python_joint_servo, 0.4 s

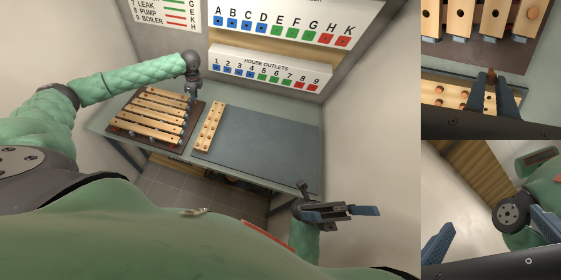R joints -33 4 0 134 0 91 21, 269 -243 1220, -19 5 98, -39 91 -12, 110. L joints 48 52 -61 105 65 -90 -44, 724 311 989, 0 -1 -100, 100 -1 0, 16. Torso joints 886. Base. Camera 122 26 1630, 50 16 -85, 31 -95 0
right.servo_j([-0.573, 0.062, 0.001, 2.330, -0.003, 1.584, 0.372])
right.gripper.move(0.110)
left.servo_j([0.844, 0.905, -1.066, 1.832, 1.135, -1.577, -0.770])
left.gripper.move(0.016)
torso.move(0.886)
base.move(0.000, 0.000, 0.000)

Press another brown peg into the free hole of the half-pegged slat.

right.servo_j([-0.572, 0.063, 0.003, 2.327, 0.001, 1.585, 0.373])
left.servo_j([0.809, 1.021, -1.058, 1.809, 1.170, -1.499, -0.879])
left.gripper.move(0.000)
